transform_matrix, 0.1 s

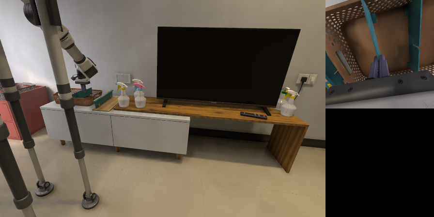R 713 246 496, 0 0 -100, -8 100 1, 2. Base. Camera -436 -726 905, 90 21 -38, 23 -97 3
matrix: -0.997 -0.078 -0.003 0.713 -0.078 0.997 0.005 0.246 0.002 0.005 -1.000 0.496; gripper: 0.002
base: 0.000 0.000 0.000

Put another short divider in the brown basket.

matrix: -0.997 -0.077 0.001 0.713 -0.077 0.997 0.007 0.246 -0.002 0.007 -1.000 0.468; gripper: 0.000
